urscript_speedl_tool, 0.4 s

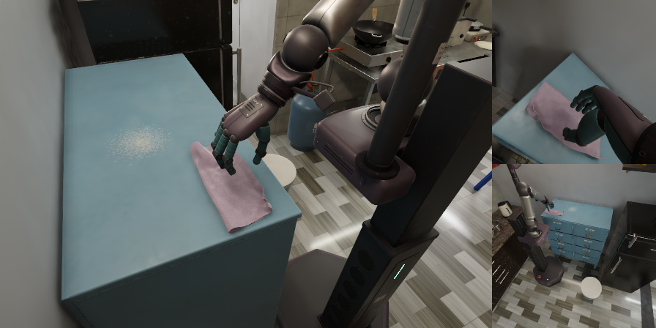R 4 387 444, -4 100 2, -88 -2 -48, 43, tips 15 18 124, 21 76 125, 4 76 125, -12 77 121, -27 78 109. Camera 1575, 1 66 75, 100 -2 0

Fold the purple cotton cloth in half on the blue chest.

speedl(in_tool([0.140, -0.022, 0.021, 0.00, 0.00, 0.00]), a=5)
rq_move(140)
set_thumb([0.000, 0.000, 0.000])
set_index([0.000, 0.000, 0.000])
set_middle([0.000, 0.000, 0.000])
set_ring([0.000, 0.000, 0.000])
set_little([0.000, 0.000, 0.000])
